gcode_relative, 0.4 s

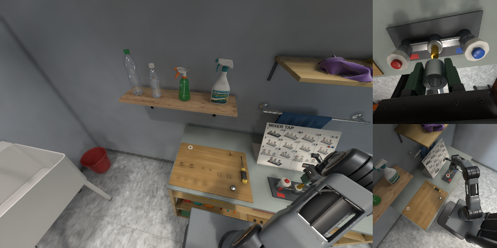R 430 -385 147, 0 0 -100, 3 -100 0, 36. Base. Camera 21 184 808, 72 16 -68, 21 -98 0

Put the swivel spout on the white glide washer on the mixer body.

G91 G1 X0.4 Y-0.1 Z-17.7 A0.0 B0.0 C0.0 S25.5
